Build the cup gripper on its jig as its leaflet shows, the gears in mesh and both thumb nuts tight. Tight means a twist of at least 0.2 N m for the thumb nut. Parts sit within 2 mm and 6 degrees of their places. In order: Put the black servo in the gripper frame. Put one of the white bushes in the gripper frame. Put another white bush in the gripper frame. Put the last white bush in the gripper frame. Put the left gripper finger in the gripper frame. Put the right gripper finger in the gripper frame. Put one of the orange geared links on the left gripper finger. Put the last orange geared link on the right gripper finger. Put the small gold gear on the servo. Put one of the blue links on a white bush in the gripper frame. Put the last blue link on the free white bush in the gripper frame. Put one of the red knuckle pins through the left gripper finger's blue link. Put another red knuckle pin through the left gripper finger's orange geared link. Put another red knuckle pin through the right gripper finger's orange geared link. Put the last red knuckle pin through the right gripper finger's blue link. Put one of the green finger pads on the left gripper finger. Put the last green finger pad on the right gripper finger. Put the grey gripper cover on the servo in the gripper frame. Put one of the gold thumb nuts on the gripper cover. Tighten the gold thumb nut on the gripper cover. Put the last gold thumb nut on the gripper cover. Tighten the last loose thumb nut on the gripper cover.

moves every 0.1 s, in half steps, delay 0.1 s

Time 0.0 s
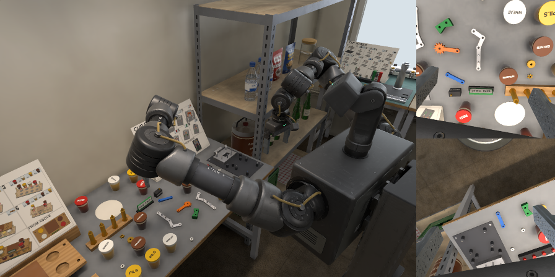C534 R568673490500600500423500437110e612599533 L456680451500600500423500437110e465604391

hold
R500496500 L500496500
R500488500e500488500 L500486500e500488500
R500474500e500474500 L500474500e500474500
R500460500e500460500 L500460500e500460500
R501450498e501452498 L501450498e500452500
R501442498e503446497 L501442498e503448500
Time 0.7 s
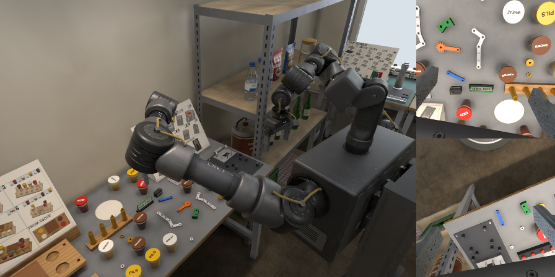C534 R568668490500600500423500437110e612595533 L455675451500600500423500437110e465600391

R500446500e503450500 L502446501e502450501
R502450501e503452500 L502450501e502452501
R502456501e500456500 L500456500e500454500
R500456500e500456500 L500456500e500456500
R500458500e499458502 L500458500e500458500
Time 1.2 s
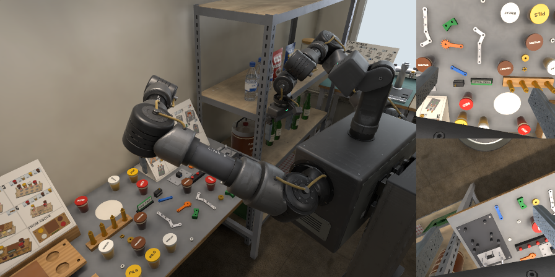C534 R568654490500600500423500437110e613580532 L456661451500600500423500437110e465586391

R500456500e500456500 L500456500e500456500
R501456498e500454500 L500454500e500456500
R501456498e500456500 L501454498e500456500
R500456500e500456500 L501456498e500456500
R500458500e499458502 L500460500e500458500
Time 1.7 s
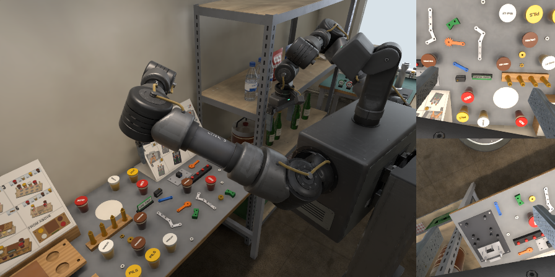C534 R568644490500600500423500437110e613571532 L456651451500600500423500437110e465577391

R500456500e500456500 L500456500e500456500
R500456500e499456502 L500456500e500456500
R500458500e499458502 L500458500e500456500
R501466498e497462503 L502466501e497462500
R501476498e497470503 L502476501e497470500
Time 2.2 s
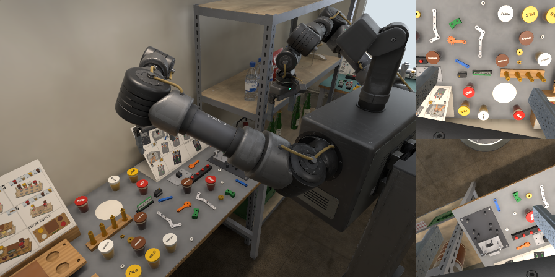C534 R568634490500600500423500437110e612561532 L456641451500600500423500437110e465567391

Re497486503 L500488500
R499496502
hold
hold
hold
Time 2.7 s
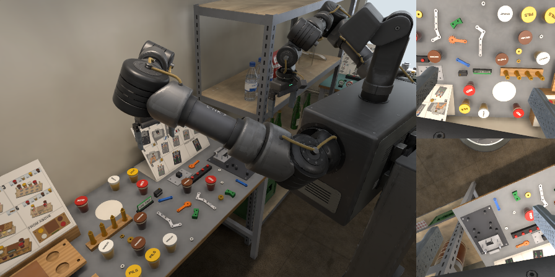C534 R568631490500600500423500437110e612557533 L455638451500600500423500437110e465563391

R506498502500502500500 L503502497
R520500517500508500500e527490508 L503518487e498502487
R535500536500518500500e558478513 L504538474e494504476
R556500557500528500500e590464516 L506560457e492506461
R573498572500536500500e616458514 L510576440e485522447
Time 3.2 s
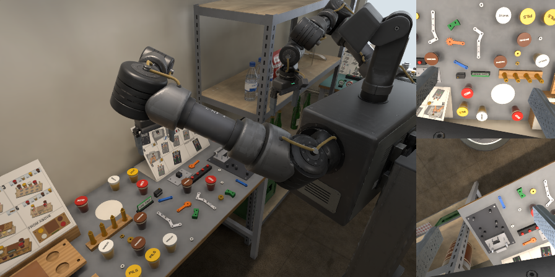C534 R574631496500600500416500445110e621554535 L456645447500600500423500437110e464563387

R584498580500540500500e629456507 L514582424e479538433
R586498581500542500500e629464499 L513578416e478548425
R583498581500542500500e622474495 L511566409e485546417
R582498580500542500500e615488497 L511556400e493542408
R577498576500540500500e601504501 L514536403
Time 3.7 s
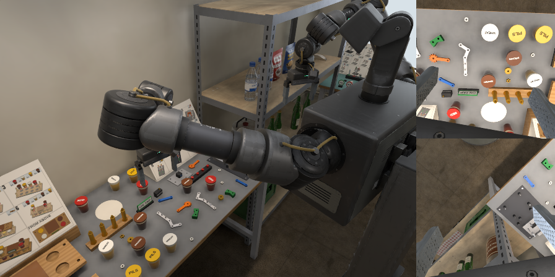C534 R592631514500600500404500474110e646547536 L458661429500600500423500436110e460571373

R571498571501536498500e586508499 L513520410
R558500559501528498500e565502493 L511510427
R542500543501520498500e545500491 L507504447
R521500521501512498500 L502502470
R506500508
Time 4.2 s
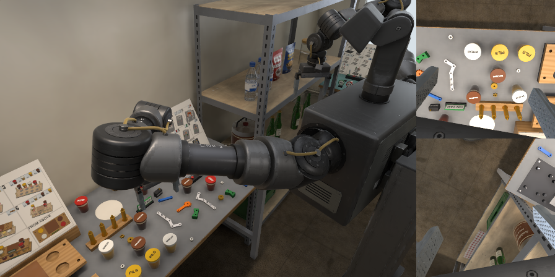C534 R606631528500600500400500498110e666548535 L461665411500600501423500437110e461579353

L498500499
hold
hold
hold
R501498498
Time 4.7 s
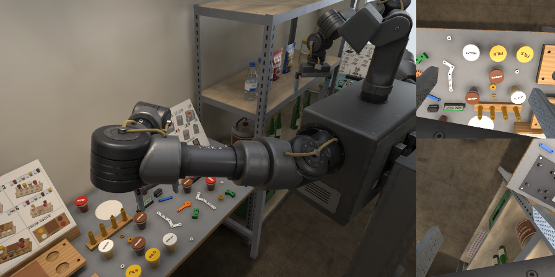C534 R606631529500600500400500499110e667548535 L461665410500600500423500437110e461579352

L501498498
R500498500
hold
hold
B500500497
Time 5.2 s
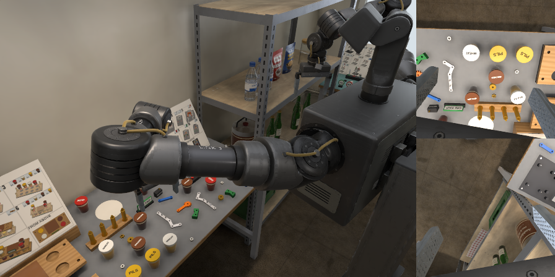C534 R606631529500600500400500499110e667548535 L461665410500600500423500437110e461579352

B500500489
B500500476
L500500503 B500500462
R506500502 L503498505 B500500451
B500500442
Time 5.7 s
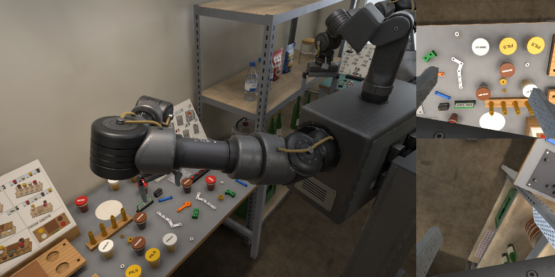C534 R618631528501600500400500509110e679548529 L462665425500600500417500444110e457579367

L503498503 B500500433
L502500501 B500500427
R501500498 B500500422
B500500420
B500500420
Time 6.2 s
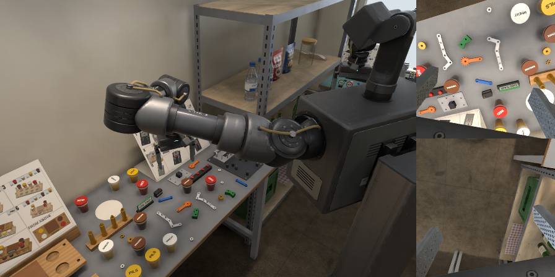C534 R648631523500600500405500532110e704548512 L471665459500600500406500465110e453579400

B500500422
B500500426
B500500433
B500500440
B500500451
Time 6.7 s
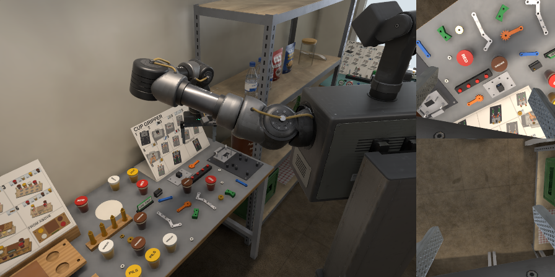C534 R678631509500600500417500556110e730548483 L491665494500600500400500491110e457579443

R497498500 B500500463
L497500497 B500500475
R496500502 B500500488
L495500496 B505500497
B516500501
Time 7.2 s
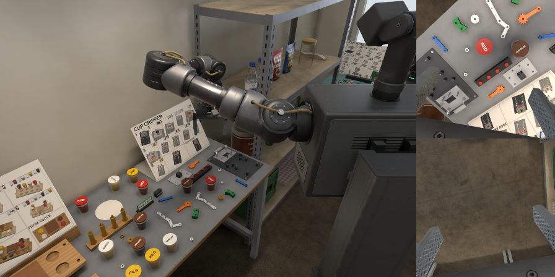C534 R688631503500600500423500564110e738548469 L501665505500600500400500501110e463579462

R497500503 B529500501
B541500501
B552500500
B560500500
B566500500
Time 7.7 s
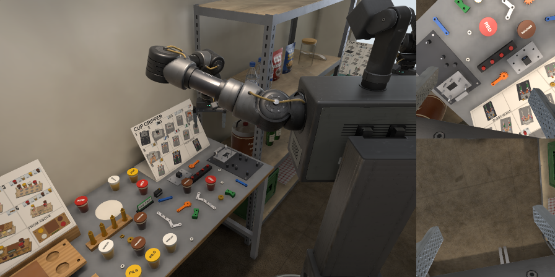C534 R688631521500600500423500564110e738548484 L501665524500600501400500501110e463579476

B566500501
B565500500
B560500500
B555500500
B545500500
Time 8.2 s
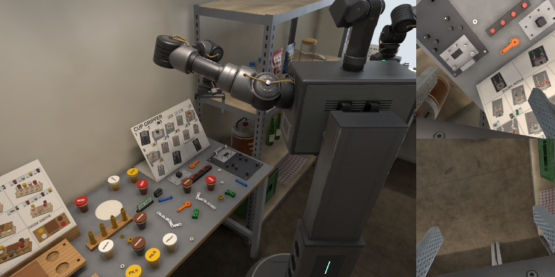C534 R688631555500600500423500564110e739548518 L501665557500600500400500501110e464579510

B533500500
B520500500
B507500502
B500500511
B499500525
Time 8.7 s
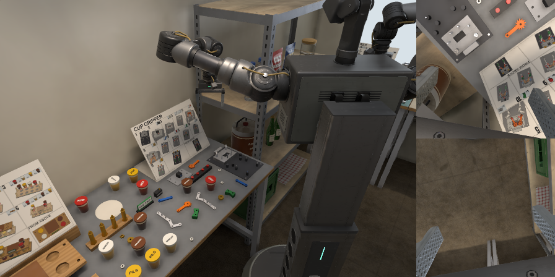C534 R688631568500600500423501563110e739548533 L501666570500600500400500501110e464579525

R497498497 B500500541
L495504503 B500500554
B500500565
R495500503500498500500 L496502499 B500500572
B500500577
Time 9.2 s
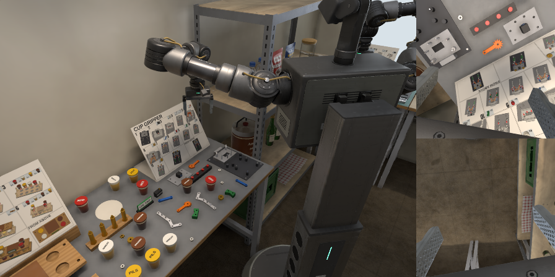C534 R666631581500600500411500546110e723548557 L482666545500600500402500481110e455579493

L501496493 B499500578
B500500573
B500500568
L502500504 B500500559
B500500548
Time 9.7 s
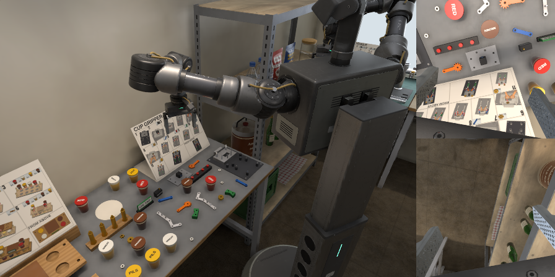C534 R639631590500600500403500524110e701548579 L468665511500600500409500458110e453579459

B500500533
R504498498 L503498500 B500500517
R506500500 L503498503
R507500501 L503498505
R503502503500502500500
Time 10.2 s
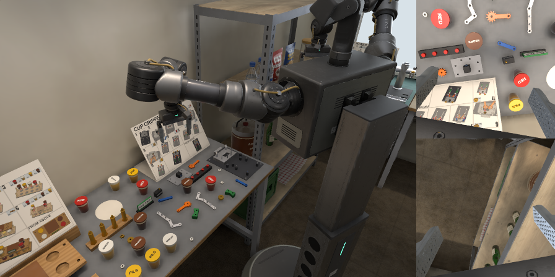C534 R629631591500600500401500515110e689548587 L465665499500600501413500451110e455579442

R502500501
hold
hold
hold
hold
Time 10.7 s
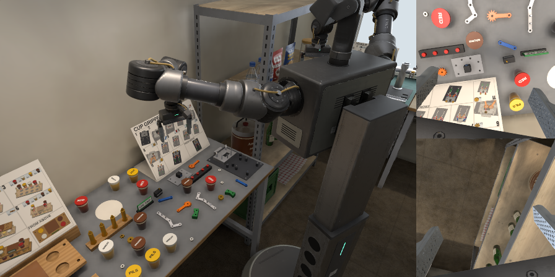C534 R629631591500600500401500517110e690548587 L465665500500600500413500451110e455579443

hold
hold
L498504499500502500460
L494524498500510500460
L491550498500522500460
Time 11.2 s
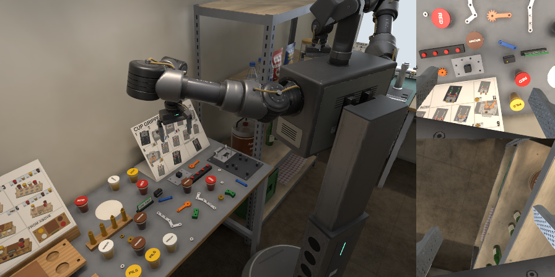C534 R629631592500600500401500517110e690548587 L465666500500600500412500452110e455579443

L483582498500540500500
L476606500500552500460e488560516
L467626498500560500460e486582509
L463632497500562500466e489598509
L459634496503564500500e494588510
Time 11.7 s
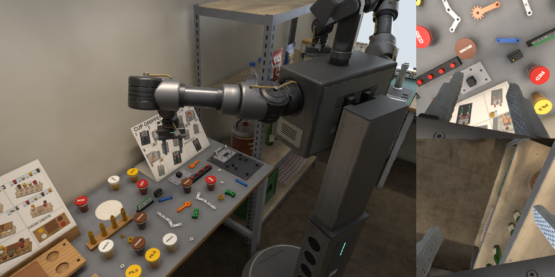C534 R629631592500600500401500517110e690548587 L459692500500600499400500493039e452595447

L454630494503564500500e498572520
L444622494502564501500e501566520
L433616494502564501500e503560527
L425592495502558501500
L423568496503550500500
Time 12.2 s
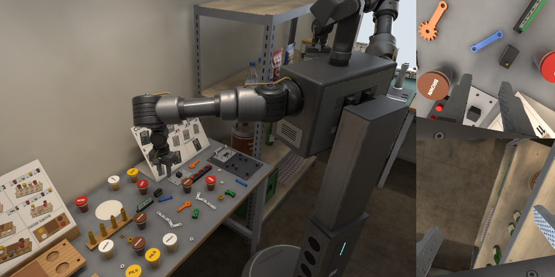C534 R629631592500600500401500517110e690548587 L447719498501600499408501540033e452609451

L443550495502534501500
L467540498502520501500
L489524501
L497508500502504501500
L500500500
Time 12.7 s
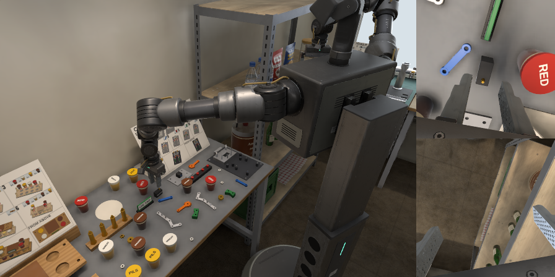C534 R629631592500600500401500517110e690548587 L437729497501600500419501558033e453615458

hold
hold
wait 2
L499500502
hold
hold
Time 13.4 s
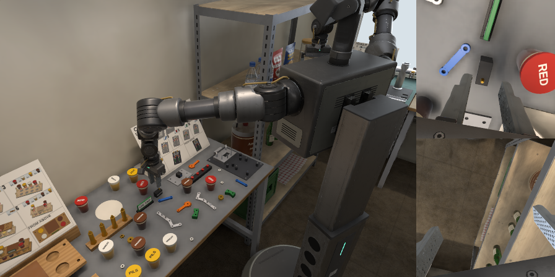C534 R629631592500600500401500517110e690548587 L437729497500600500419500559033e453616457

hold
L503516500
L503534500
L503546500500498500500
L503548500
L503540500
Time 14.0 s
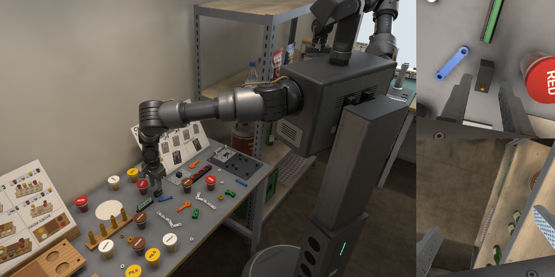C534 R629631592500600500401500517110e690548587 L437737497500600500419500558033e454621460

L502528501
L498516499
L500510500
L500506500
hold
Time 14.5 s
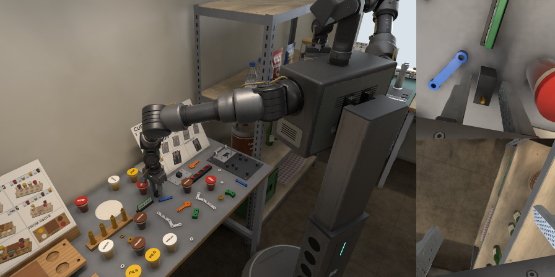C534 R629631592500600500401500517110e690548587 L437742497500600500419500558033e455624462

hold
L500500500500500500476
hold
hold
hold
hold
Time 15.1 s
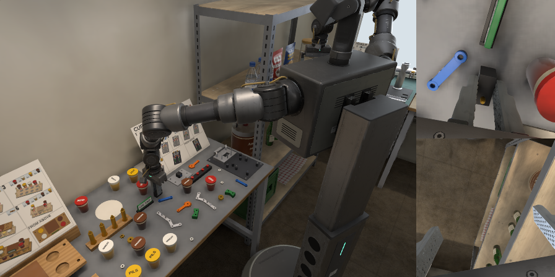C534 R629631592500600500401500517110e690548587 L437742497500600500419500558019e455624462

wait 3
L500476500
L500448500
L502414504e485438471
L513398509e487430470
L537408530500502500500
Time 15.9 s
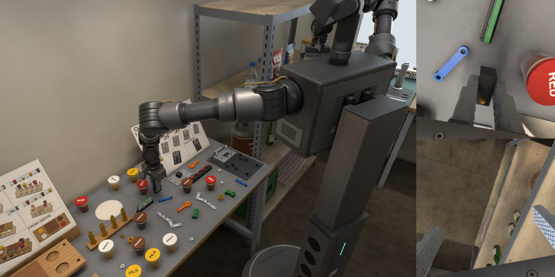C534 R629631592500600500401500517110e690548587 L437731498500600500419500558019e453614457

L564430551
L584458571498504499500
L590476579
L592492581498502499500e511500579
L593498579
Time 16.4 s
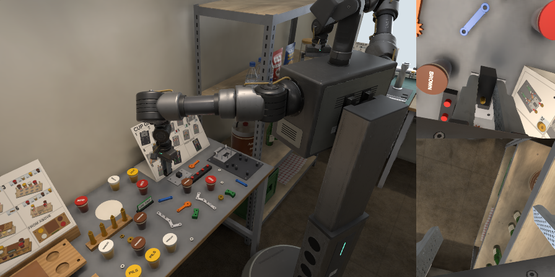C534 R629631591500600500401500517110e690548587 L452718510500600500420500560019e453610462

L593500579500502500500
L596500579
L594498578500502500500
L591500578500502500500e536508593
L593498582500504500500e543506596
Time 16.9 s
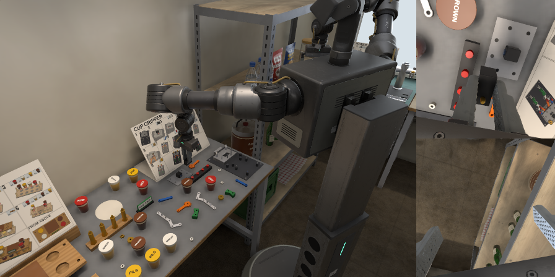C534 R629631592500600500401500517110e690548587 L474718529500600500420500560019e458612483

L592500581e550508597
L594498580e554512590
L593500576500502500500e558510586
L594500578e567510588
L593504579
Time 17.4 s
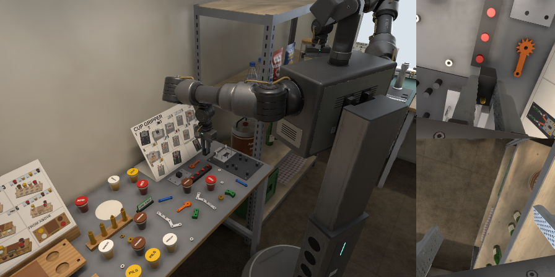C534 R629631592500600500401500517110e690548587 L499718551500600500422500562019e474615510

L593512579500502500500
L588522575
L572542561501504498500
L550558544
L524562521
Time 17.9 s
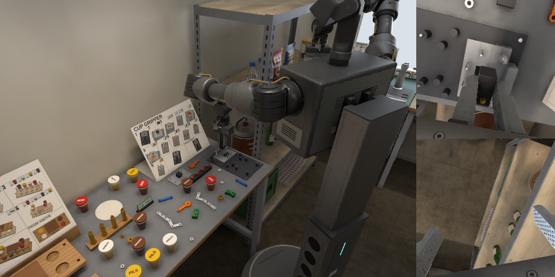C534 R629631592500600500401500517110e690548587 L519722567500600499423501563019e490621525

L508552507502500501500
L498532499
hold
hold
hold
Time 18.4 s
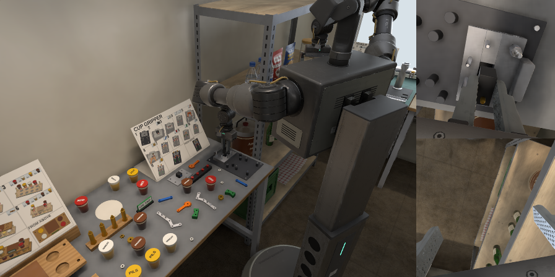C534 R629631592500600500401500517110e690548587 L522732570500600500423500564019e496628527

hold
L500502500500500497500
L500506500498500493500
L502510501498500490500
L502510501498500487500
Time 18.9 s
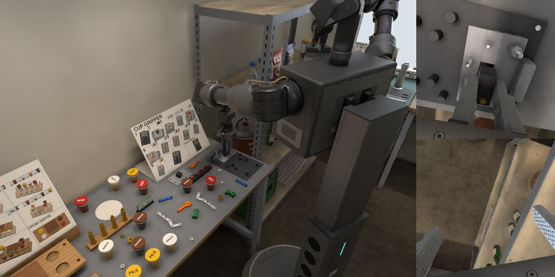C534 R629631592500600500401500517110e690548587 L522733570503600499423503564019e496629526

L500508500499500486500
L497508500498500485500
L497508500498500487500
L498508499
L498506499
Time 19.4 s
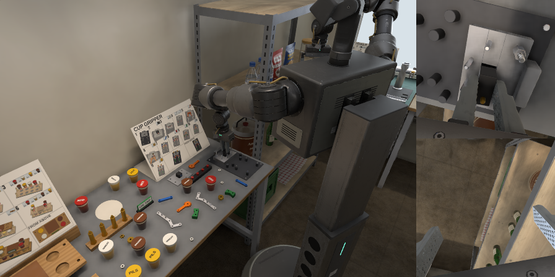C534 R629631592500600500401500517110e690548587 L521735570513599498424511564019e495631525

L496504499
L494502500500498503500
L498502499502498510500
L500502497504500517500
L501504498503500521500e518492513
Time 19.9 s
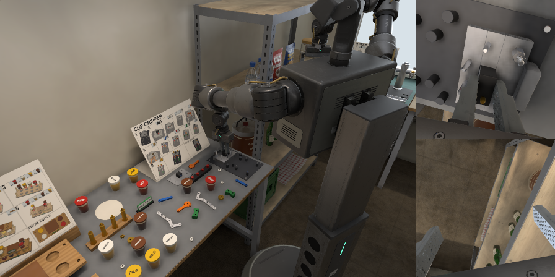C534 R629631592500600500401500517110e690548587 L521736570510599498423509563019e495632525

L501506498503500518500
L501510498
L501512498
L500512500
L500512500
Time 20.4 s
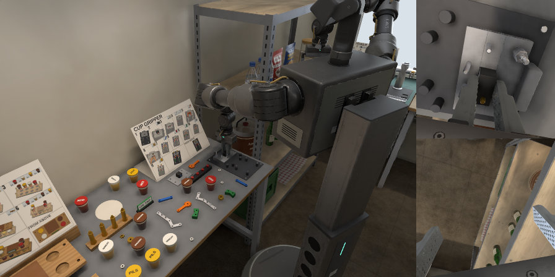C534 R629631592500600500401500517110e690548587 L522738570500600500423500564019e498632527

L501510498
L501508498
L500506500
L500506500
hold
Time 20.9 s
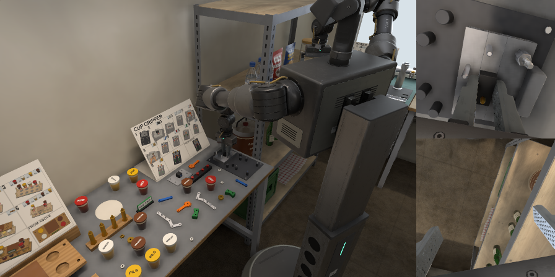C534 R629631592500600500401500517110e690548587 L522741570500600500423500564019e500634527

hold
L498500499500500500514
L498500499500500500506
hold
hold
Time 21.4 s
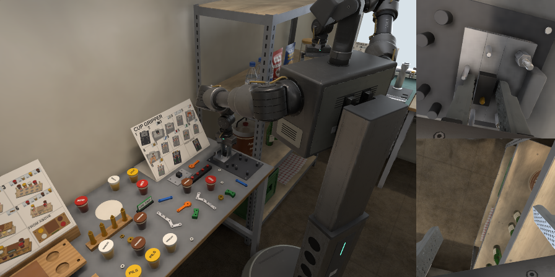C534 R629631592500600500401500517110e690548587 L522741570500600500423500564033e499634527

hold
hold
hold
hold
hold
L500484500
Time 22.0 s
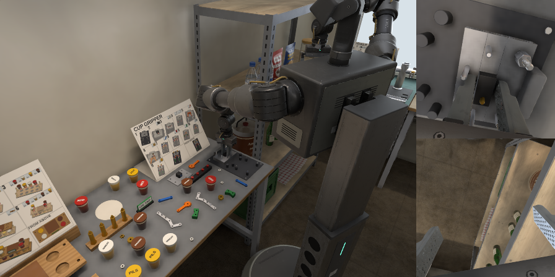C534 R629631592500600500401500517110e690548587 L522741570500600500423500564025e499634527

L501464498500500500503
L498436493500498500500
L495420485500496500500
L483428459500490500500e443446477
L476452428500488500500e432462459
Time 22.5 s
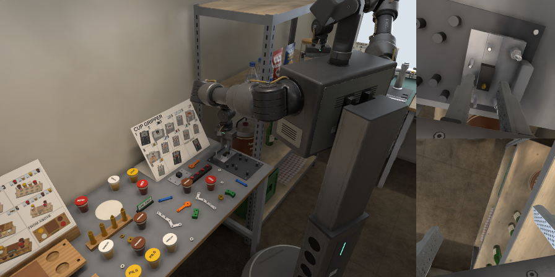C534 R629631592500600500401500517110e690548587 L521727567500600501421500561028e491625525

L468478406497486500500
L465494400498484499500
L469510408498484499500
L474524421498486499500
L485532450
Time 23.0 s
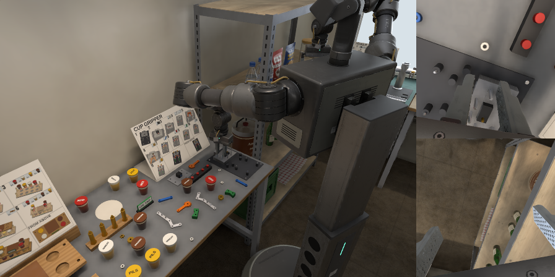C534 R629631591500600500401500517110e690548587 L513726545500600500414500551028e476624510

L491536474500496500500
L498526493500498500500
hold
hold
hold
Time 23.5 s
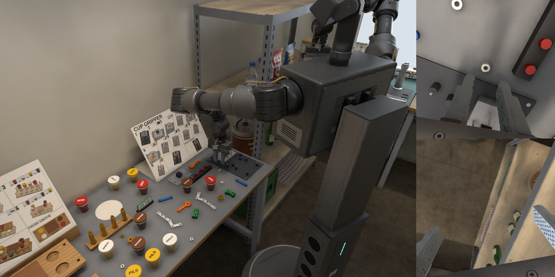C534 R629631592500600500401500517110e690548587 L512731542500600500413500549028e475628507

L500520500
L500542500
L501560498
L502560501e520536504
L501550498e517528505
L500536500
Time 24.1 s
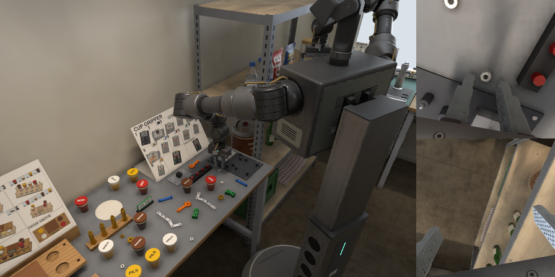C534 R629631592500600500401500517110e690548587 L512741542500600499413501549028e478634508

L501522498
L500512500
L500506500
hold
hold
